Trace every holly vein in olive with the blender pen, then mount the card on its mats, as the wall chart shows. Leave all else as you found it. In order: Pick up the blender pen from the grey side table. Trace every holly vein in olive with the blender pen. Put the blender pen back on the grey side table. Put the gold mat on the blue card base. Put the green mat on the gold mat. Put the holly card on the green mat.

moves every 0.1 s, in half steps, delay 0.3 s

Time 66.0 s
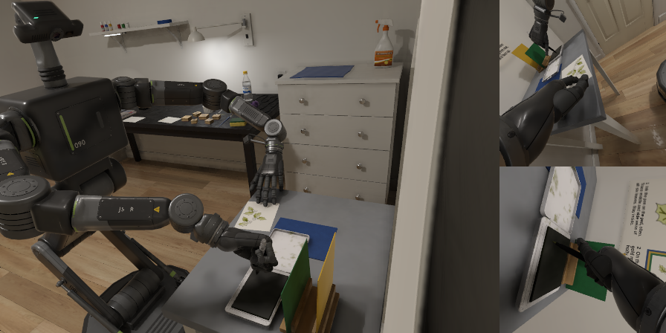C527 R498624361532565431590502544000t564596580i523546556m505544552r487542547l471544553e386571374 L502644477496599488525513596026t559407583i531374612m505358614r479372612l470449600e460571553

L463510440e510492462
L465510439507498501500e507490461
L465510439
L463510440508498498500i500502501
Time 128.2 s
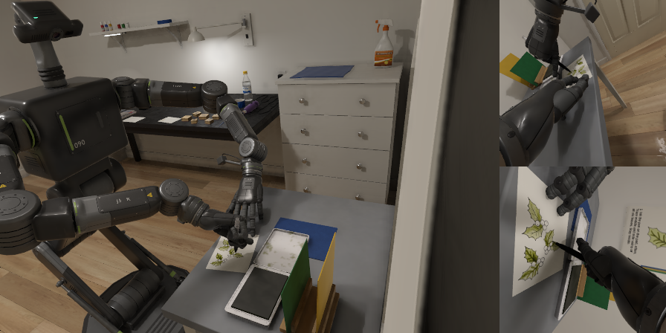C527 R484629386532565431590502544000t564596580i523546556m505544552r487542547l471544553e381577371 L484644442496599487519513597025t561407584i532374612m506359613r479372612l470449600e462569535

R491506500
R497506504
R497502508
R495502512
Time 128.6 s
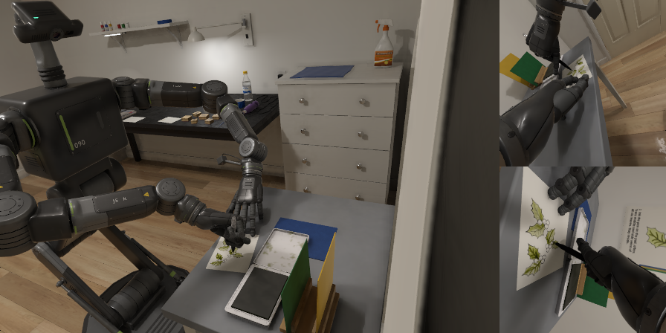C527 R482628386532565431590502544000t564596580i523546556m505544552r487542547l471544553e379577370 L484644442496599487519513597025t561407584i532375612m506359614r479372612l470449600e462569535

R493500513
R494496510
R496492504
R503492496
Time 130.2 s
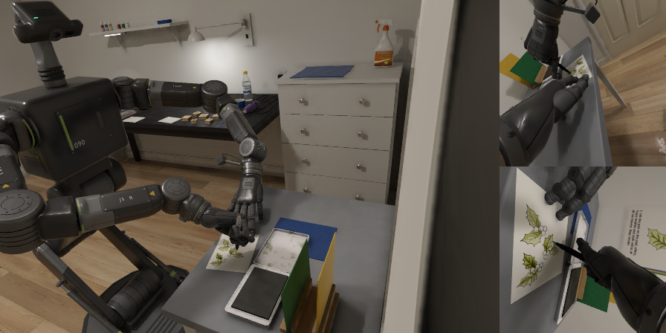C527 R485629388532565431590502544000t564596580i523546556m505544552r487542547l471544553e382578372 L484644442496599487519513597025t561407584i532374612m506359613r479372612l470449600e462569535

R492506497
R495504507
R493500513
R493496513
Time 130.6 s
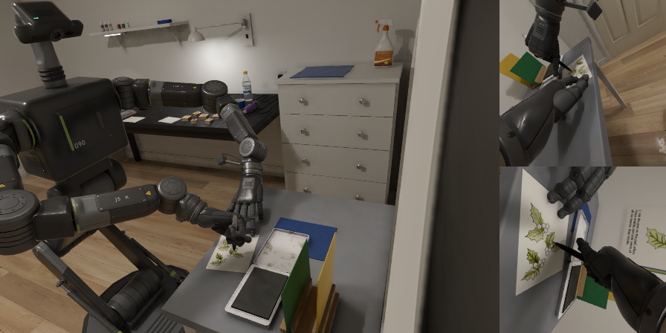C527 R483628387532565431590502544000t564596580i523546556m505544552r487542547l471544553e380577371 L484644442496599487519513597025t561407584i532374612m506359614r479372612l470449600e463569535

R496494506
R505494497
R512496494
R511500495
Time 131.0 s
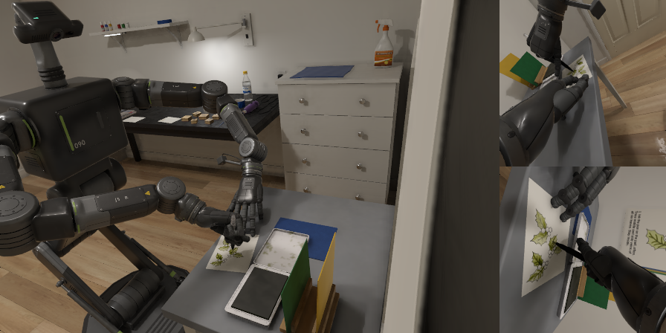C527 R482629389532565431590502544000t564596580i523546556m505544552r487542547l471544553e380578371 L484644442496599487519513597025t561407584i532374612m506359613r479372612l470449600e463569535

R504504498
R500504504
R500502509
R501498511
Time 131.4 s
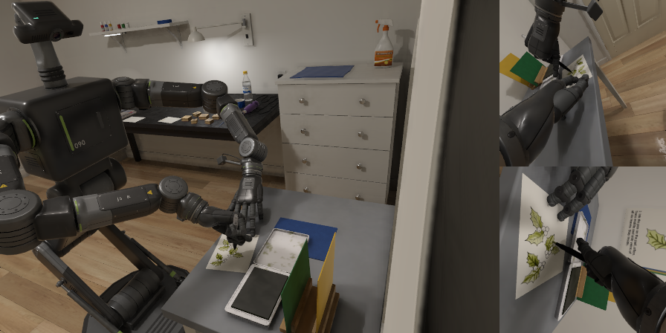C527 R483628388532565431590502544000t564596580i523546556m505544552r487542547l471544553e381577371 L484644442496599487519513597025t561407584i532374612m506359613r479372612l470449600e463569535

R501492506
R499492503
hold
hold
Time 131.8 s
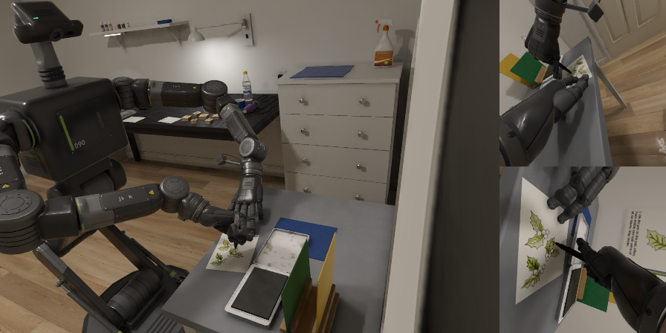C527 R484629390532565431590502544000t564596580i523546556m505544552r487542547l471544553e382578372 L484644442496599487519513597025t561407584i532374612m506359613r479372612l470449600e463569535

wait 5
R498494501
R502486495
R515464468
R530448435
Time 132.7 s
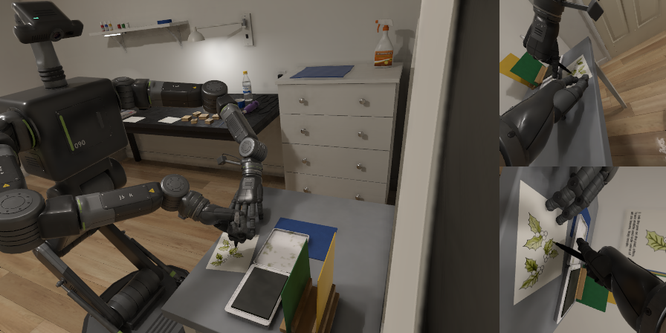C527 R484628390532565431590502544000t564596580i523546556m505544552r487542547l471544553e382578372 L484644442496599487519513597025t561407584i532374612m506359613r479372612l470449600e463569535

R542458409e506462495
R546484401e513474503
R550506399e521488514
R545518408
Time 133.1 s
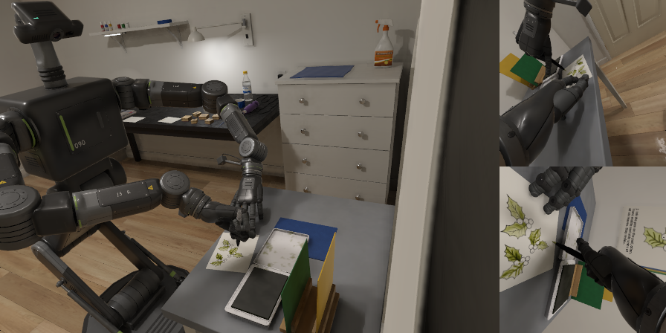C527 R487622384532564431590502544000t564596580i523546556m505544552r487542547l471544553e382574371 L484644442496599487519513597025t561407584i532374612m506359613r479372612l470449600e463569535

R527516439
R509514478
R499508498
hold
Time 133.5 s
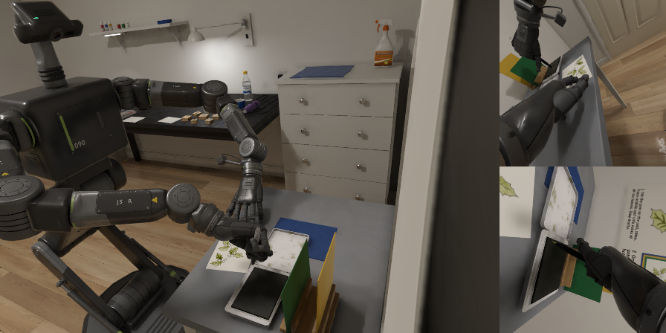C527 R497622364532565431590502544000t564596580i523546556m505544552r487542547l471544553e385570373 L484644442496599487519513597025t561407584i532374612m506359613r479372612l470449600e462569535

hold
hold
hold
R498500501
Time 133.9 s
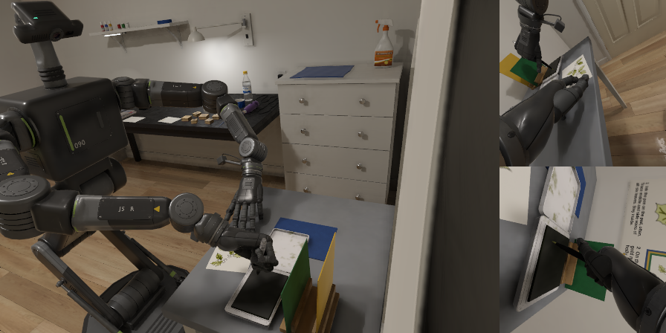C527 R498624361532565431590502544000t564596580i523546556m505544552r487542547l471544553e386571374 L484644442496599487519513597025t561407584i532374612m506359613r479372612l470449600e462569535

hold
hold
hold
hold
R500502500
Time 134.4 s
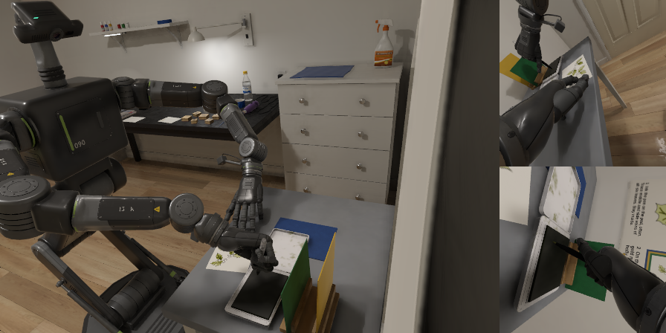C527 R498624361532565431590502544000t564596580i523546556m505544552r487542547l471544553e386571374 L484644442496599487519513597025t561407584i532374612m506359613r479372612l470449600e463569535

hold
R498502501
hold
hold
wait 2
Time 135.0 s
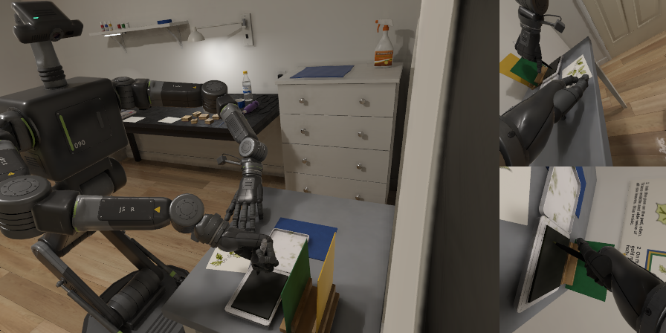C527 R498624361532565431590502544000t564596580i523546556m505544552r487542547l471544553e387571375 L484644442496599487519513597025t561407584i532374612m506359613r479372612l470449600e462569535

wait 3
R498492501
R494482505
R479480529
R459484557
R447492576
R446498579
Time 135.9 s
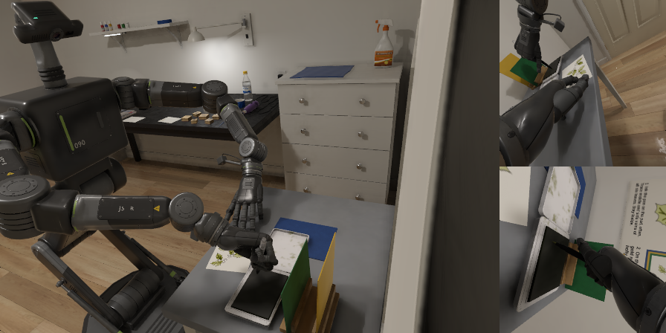C527 R498623362532565431590502544000t564596580i523546556m505544552r487542547l471544553e386571374 L484644442496599487519513597025t561407584i532374612m506359613r479372612l470449600e462569535

R450518574e485516492
R457534562e491522500
R472536539
R488522515
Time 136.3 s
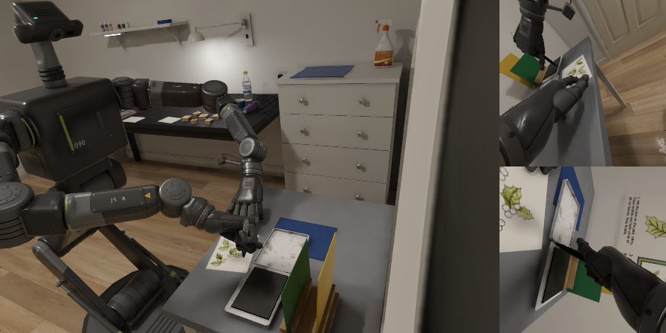C527 R489622375533565431590501544000t564596580i523546556m505544552r487542547l471544553e380573370 L484644442496599487519513597025t561407584i532374612m506359613r479372612l470449600e462569535

R497510504
hold
hold
hold
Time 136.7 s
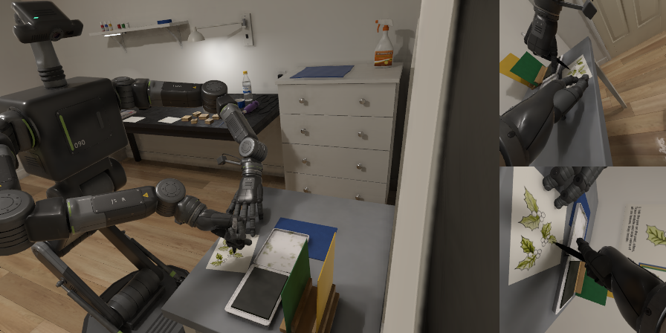C527 R483628384533564431590502544000t564596580i523546556m505544552r487542547l471544553e379576370 L484644442496599487519513597025t561407584i532374612m506359613r479372612l470449600e462569535

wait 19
R506496499
R511494499
R509494500
hold
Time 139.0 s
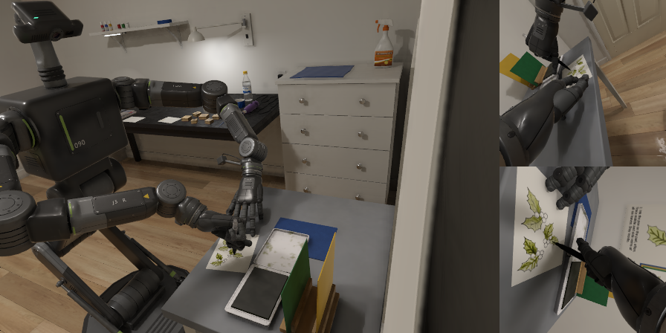C527 R483628384532565431590502544000t564596580i523546556m505544552r487542547l471544553e379577370 L484644442496599487519513597025t561407584i532374612m506359613r479372612l470449600e462569535

R499498498
hold
hold
hold
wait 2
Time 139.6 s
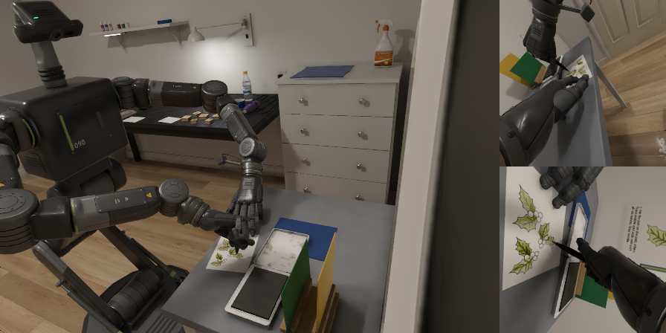C527 R485628383532565431590502544000t564596580i523546556m505544552r487542547l471544553e380576371 L484644442496599487519513597025t561407584i532374612m506359613r479372612l470449600e462569535

R498500501
R498502501
hold
hold
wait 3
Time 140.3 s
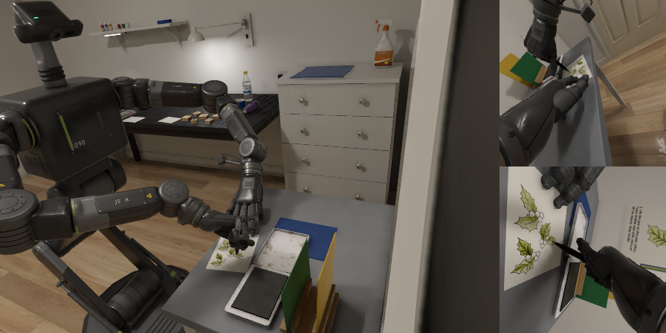C527 R485628384532565431590502544000t564596580i523546556m505544552r487542547l471544553e380577371 L484644442496599487519513597025t561407584i532374612m506359613r479372612l470449600e462569535

hold
R499500498
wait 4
R498498501
hold
R498500501
hold
hold
R500500500
hold
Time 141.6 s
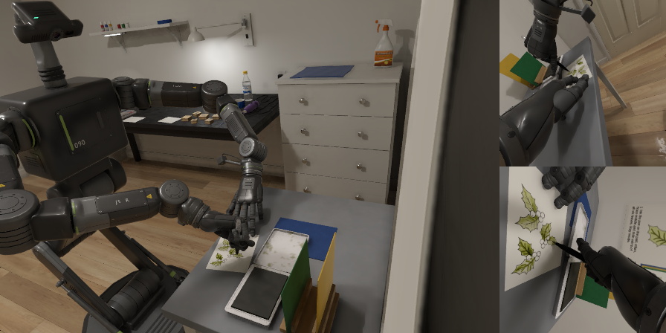C527 R485628383532565431590502544000t564596580i523546556m505544552r487542547l471544553e380577371 L484644442496599487519513597025t561407584i532374612m506359613r479372612l470449600e462569535

hold
R497498499
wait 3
R500500500
hold
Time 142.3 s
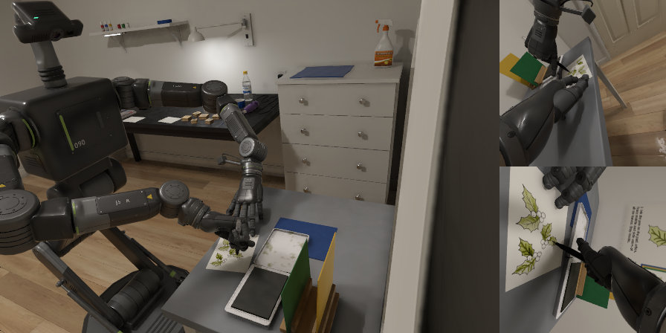C527 R485629383532565431590502544000t564596580i523546556m505544552r487542547l471544553e380577371 L484644442496599487519513597025t561407584i532374612m506359613r479372612l470449600e462569535

R498500501
hold
R497500499
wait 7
R500496500
R498492501
R497492499
hold
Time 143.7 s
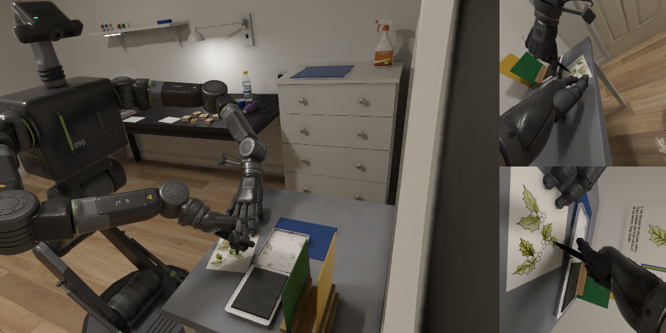C527 R485629383532565431590502544000t564596580i523546556m505544552r487542547l471544553e380577371 L484644442496599487519513597025t561407584i532374612m506359613r479372612l470449600e462569535

R497502499
R498506501
R504504498
R510502497
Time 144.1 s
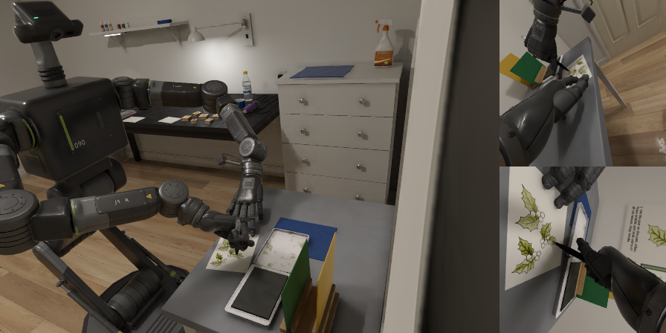C527 R485628383532565431590502544000t564596580i523546556m505544552r487542547l471544553e380577371 L484644442496599487519513597025t561407584i532374612m506359613r479372612l470449600e462569535

R512500496
R512500496
R513500495
R513500495
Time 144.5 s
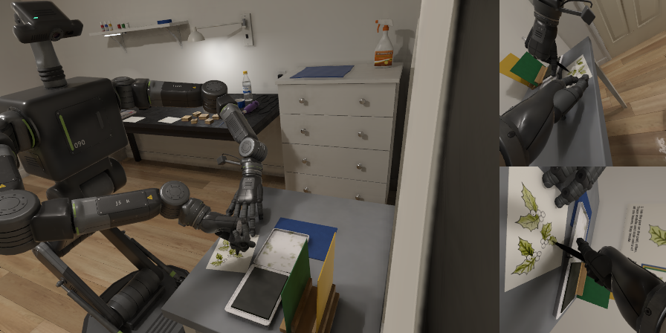C527 R486629383532565431590502544000t564596580i523546556m505544552r487542547l471544553e381577371 L484644442496599487519513597025t561407584i532374612m506359613r479372612l470449600e462569535

R512498494
R512498492
R509494495
R501492497
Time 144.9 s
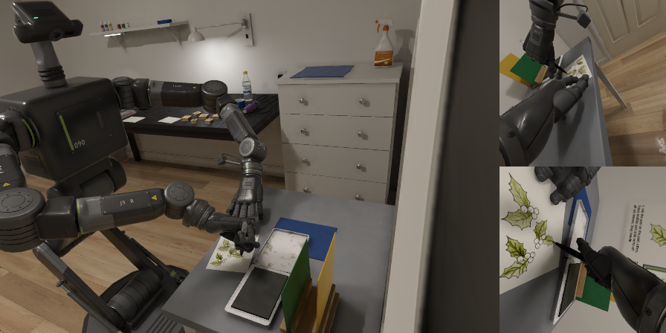C527 R488629382532565431590502544000t564596580i523546556m505544552r487542547l471544553e382577373 L484644442496599487519513597025t561407584i532374612m506359613r479372612l470449600e462569535

R479492506
R460494514e477498480
R463502512e481500485
R484506504
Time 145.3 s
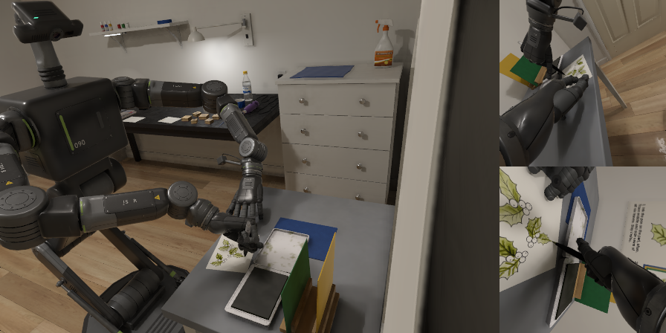C527 R490629381532565431590502544000t564596580i523546556m505544552r487542547l471544553e383577373 L484644442496599487519513597025t561407584i532374612m506359613r479372612l470449600e462569535

R501506493
R508500489
R506496490
R504492494
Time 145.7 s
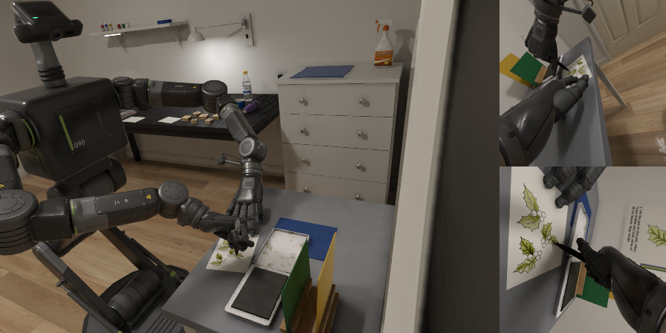C527 R484629383533565431590502544000t564596580i523546556m505544552r487542547l471544553e380577371 L484644442496599487519513597025t561407584i532374612m505359613r479372612l470449600e462569535

R501488497
R502482495
R513464478
R528450457
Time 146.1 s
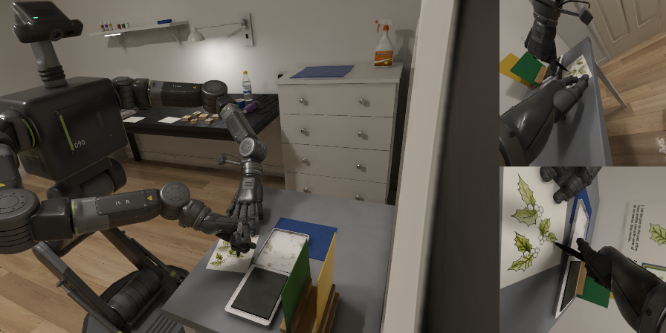C527 R486629382532565431590502544000t564596580i523546556m505544552r487542547l471544553e380576371 L484644442496599487519513597025t561407584i532374612m506359613r479372612l470449600e462569535

R540458437
R545482430
R547504425
R543516434
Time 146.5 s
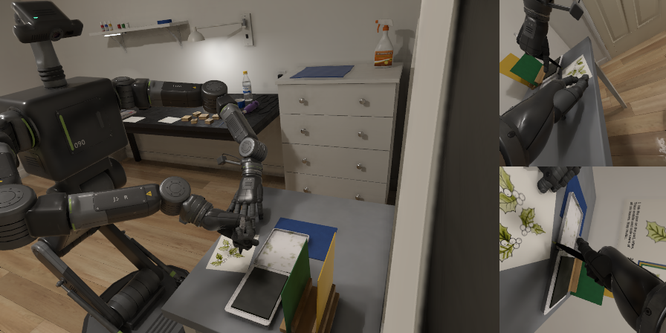C527 R489622377532564431590502544000t564596580i523546556m505544552r487542547l471544553e381573370 L484644442496599487519513597025t561407584i532374612m506359613r479372612l470449600e462569535

R527518455
R510514484
hold
R498502501
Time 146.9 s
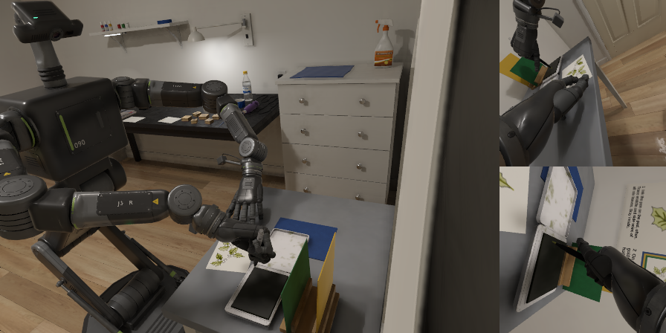C527 R498622363532565431590502544000t564596580i523546556m505544552r487542547l471544553e386571374 L484644442496599487519513597025t561407584i532374612m506359613r479372612l470449600e462569535

hold
hold
hold
hold
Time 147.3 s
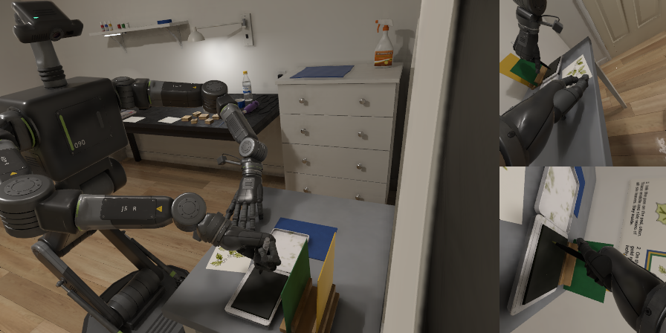C527 R500624361532565431590502544000t564596580i523546556m505544552r487542547l471544553e387572376 L484644442496599487519513597025t561407584i532374612m506359613r479372612l470449600e462569535

hold
hold
R498500501
hold
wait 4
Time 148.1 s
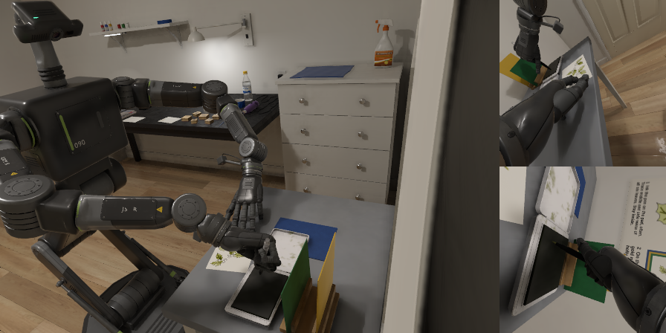C527 R500624361532565431590502544000t564596580i523546556m505544552r487542547l471544553e388572376 L484644442496599487519513597025t561407584i532374612m506359613r479372612l470449600e462569535

R497500499
hold
hold
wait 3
R500500500
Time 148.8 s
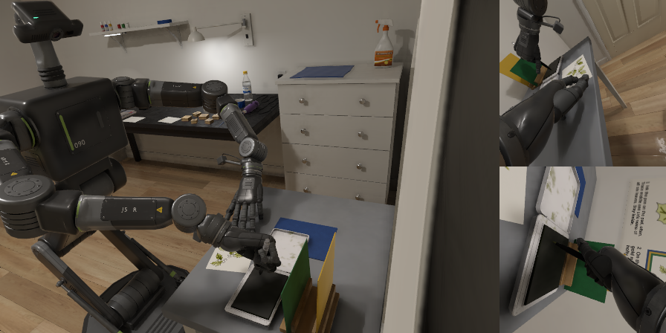C527 R500624361532565431590502544000t564596580i523546556m505544552r487542547l471544553e387572376 L484644442496599487519513597025t561407584i532374612m506359613r479372612l470449600e462569535

R500502500
R498502501
hold
hold
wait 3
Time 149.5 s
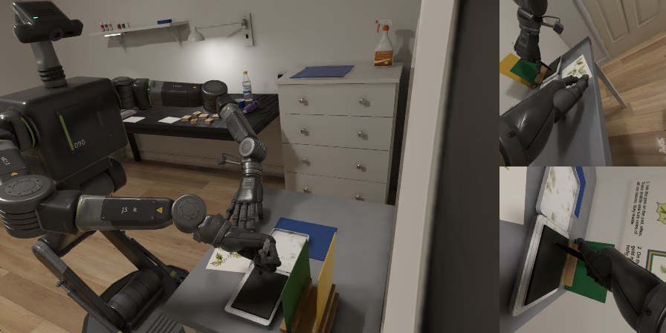C527 R500625361532565431590502544000t564596580i523546556m505544552r487542547l471544553e388572376 L484644442496599487519513597025t561407584i532374612m506359613r479372612l470449600e462569535

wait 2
R498490501e502490499
R496482504e499486494
R481480530e486490485
R462486557
R451490576
R448498580
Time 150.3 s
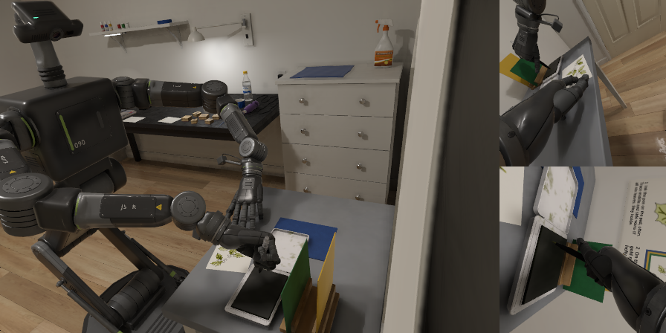C527 R499623362532565431590502544000t564596580i523546556m505544552r487542547l471544553e387571375 L484644442496599487519513597025t561407584i532374612m506359613r479372612l470449600e462569535

R453518575
R458536564
R474536538
R489522514
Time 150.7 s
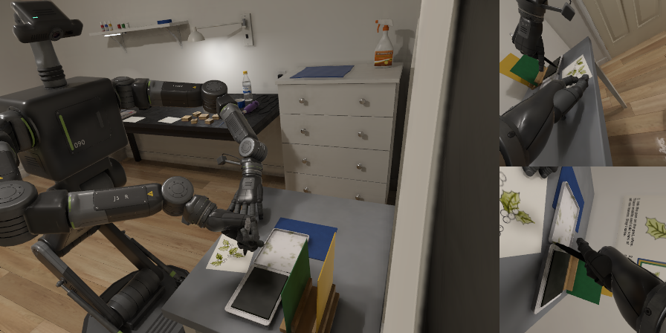C527 R490622377533564431590501544000t564596580i523546556m505544552r487542547l471544553e382572371 L484644442496599487519513597025t561407584i532374612m506359613r479372612l470449600e462569535

hold
hold
hold
hold
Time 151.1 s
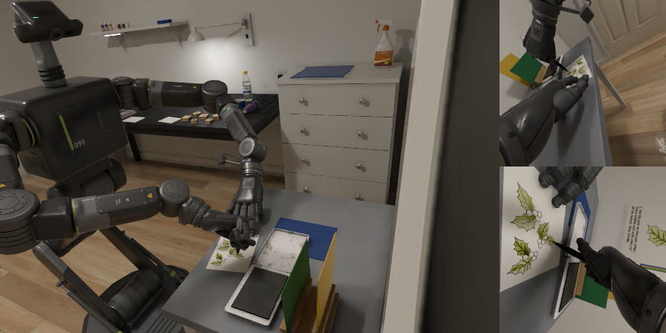C527 R486628383533564431590502544000t564596580i523546556m505544552r487542547l471544553e380577371 L484644442496599487519513597025t561407584i532374612m506359613r479372612l470449600e462569535

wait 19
R498504501
R498510501e503500501
hold
hold
R497502499
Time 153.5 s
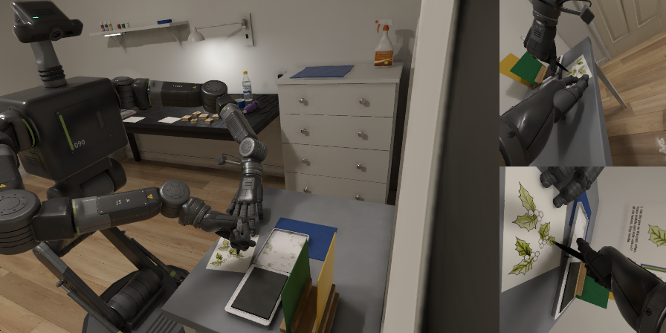C527 R486629383532565431590502544000t564596580i523546556m505544552r487542547l471544553e380577371 L484644442496599487519513597025t561407584i532374612m506359613r479372612l470449600e462569535

hold
hold
hold
hold
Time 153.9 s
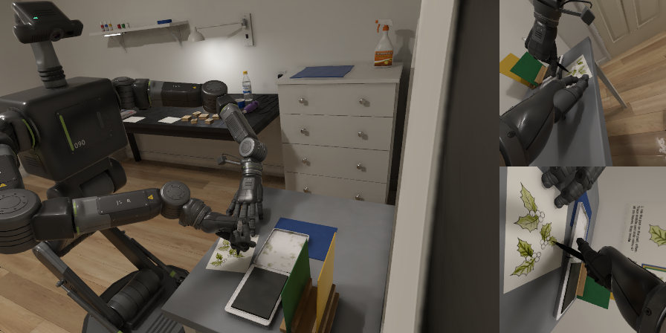C527 R486629383532565431590501544000t564596580i523546556m505544552r487542547l471544553e381577371 L484644442496599487519513597025t561407584i532374612m506359613r479372612l470449600e462569535

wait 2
R498496501
R498492501
R492492502
R486494503
R488502504
R495506503
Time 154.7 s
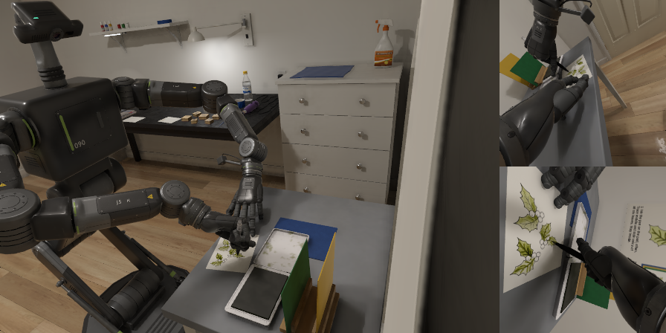C527 R485629383532565431590502544000t564596580i523546556m505544552r487542547l471544553e381577371 L484644442496599487519513597025t561407584i532374612m506359613r479372612l470449600e462569535

R506504504
R512500505
R510496506
R504492503
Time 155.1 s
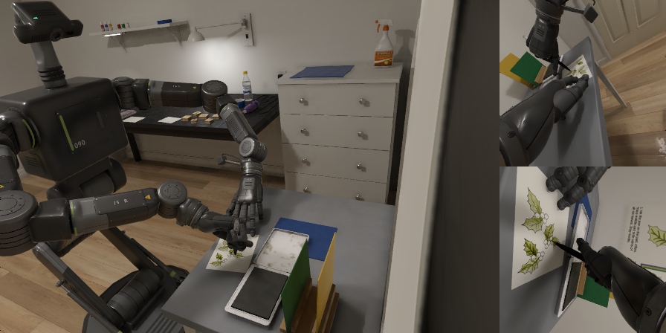C527 R484629384532565431590502544000t564596580i523546556m505544552r487542547l471544553e380577370 L484644442496599487519513597025t561407584i532374612m506359613r479372612l470449600e462569535

R494492496
R487496493
R487502493
R494506496
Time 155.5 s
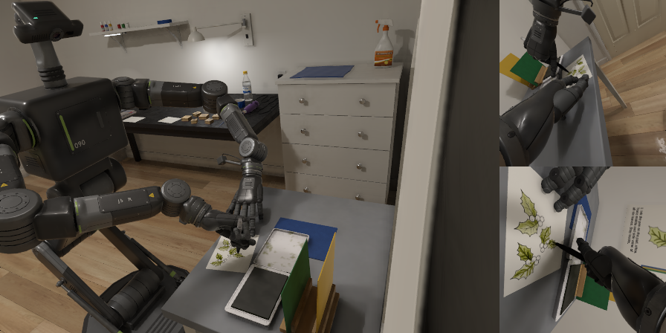C527 R486628385532565431590502544000t564596580i523546556m505544552r487542547l471544553e381577372 L484644442496599487519513597025t561407584i532374612m506359613r479372612l470449600e462569535

R504504494
R508502489
R507496487
R503492492
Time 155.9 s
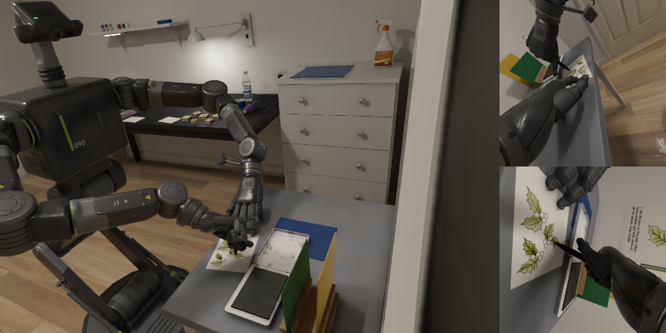C527 R484629384533565431590502544000t564596580i523546556m505544552r487542547l471544553e380577370 L484644442496599487519513597025t561407584i532374612m506359613r479372612l470449600e462569535

R499492503
R498496510
R498502510
R498506505
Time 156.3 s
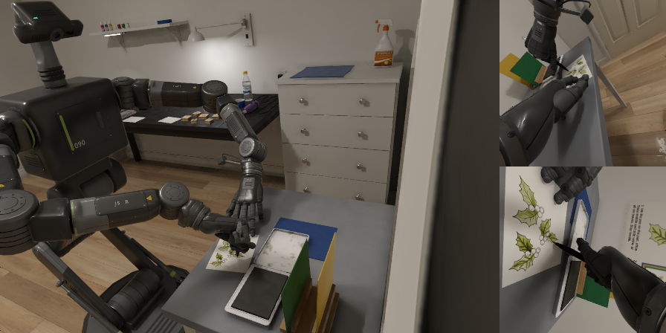C527 R485629382532565431590502544000t564596580i523546556m505544552r487542547l471544552e380577371 L484644442496599487519513597025t561407584i532374612m506359613r479372612l470449600e462569535

R504504503
R509500504
R509496504
R504492504
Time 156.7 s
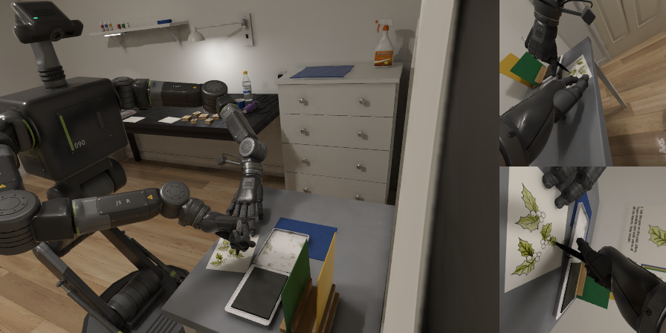C527 R485629383533565431590502544000t564596580i523546556m505544552r487542547l471544552e380577371 L484644442496599487519513597025t561407584i532374612m506359613r479372612l470449600e463569535

R496492497
R492496493
R492502493
R496506496
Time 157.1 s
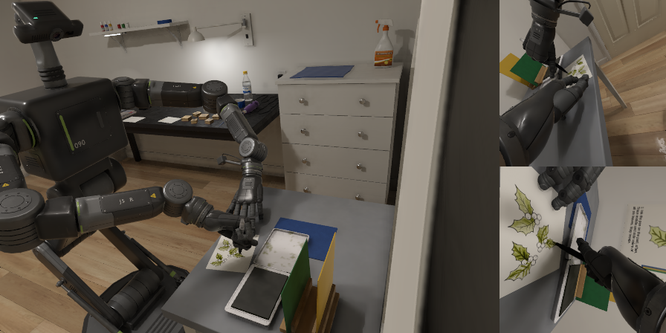C527 R487628384532565431590502544000t564596580i523546556m505544552r487542547l471544552e382577372 L484644442496599487519513597025t561407584i532374612m506359613r479372612l470449600e462569535

R503504492
R505500488
R506496490
R504492494
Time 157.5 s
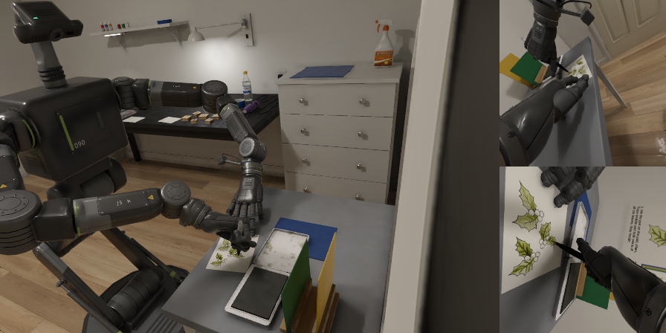C527 R486629383533565431590502544000t564596580i523546556m505544552r487542547l471544553e381577371 L484644442496599487519513597025t561407584i532374612m506359613r479372612l470449600e462569535

R497492504e502492499
R493494513e502494499
R494502510
R497506504
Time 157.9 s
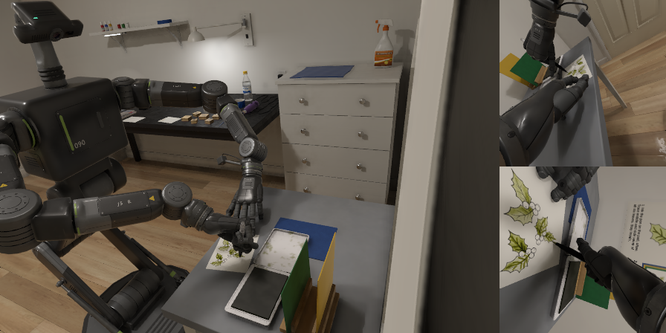C527 R487629381532565431590502544000t564596580i523546556m505544552r487542547l471544552e381577372 L484644442496599487519513597025t561407584i532374612m506359613r479372612l470449600e462569535

R504506500
R509500500
R509496500
R504492500
